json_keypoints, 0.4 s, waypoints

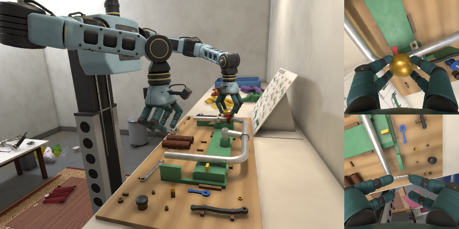R 395 -381 162, 0 0 -100, -28 -96 0, 25, tips 19 -21 109, 19 20 109, -19 20 109, -19 -21 109. L 545 70 109, 0 0 -100, -90 44 0, 35, tips 18 26 130, 19 -26 130, -19 -26 131, -19 26 131. Base. Camera 596 -900 364, -30 92 -26, 95 30 -6
{"right": {"points": [395.0, -381.6, 282.4, 401.2, -359.8, 162.4, 388.8, -403.0, 162.3], "thumb": [18.6, -20.9, 108.6], "index": [18.6, 20.3, 108.6], "middle": [-18.6, 20.3, 109.3], "ring": [-18.6, -20.7, 109.3]}, "left": {"points": [545.5, 69.7, 228.9, 520.7, 82.3, 108.9, 570.1, 57.8, 108.8], "thumb": [18.3, 25.6, 130.4], "index": [18.6, -25.7, 130.5], "middle": [-18.6, -25.7, 130.7], "ring": [-18.6, 25.7, 130.6]}, "base": [0.0, 0.0, 0.000]}

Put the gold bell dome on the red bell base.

{"right": {"points": [395.4, -381.4, 282.8, 401.6, -359.7, 162.8, 389.1, -402.9, 162.8], "thumb": [18.6, -20.9, 108.5], "index": [18.6, 20.3, 108.5], "middle": [-18.6, 21.0, 109.3], "ring": [-18.6, -20.7, 109.2]}, "left": {"points": [545.9, 69.7, 227.8, 516.2, 84.1, 107.9, 574.9, 55.8, 107.7], "thumb": [18.5, 30.6, 130.2], "index": [18.6, -30.9, 130.5], "middle": [-18.6, -30.8, 130.7], "ring": [-18.6, 30.6, 130.6]}, "base": [0.0, 0.3, 0.000]}
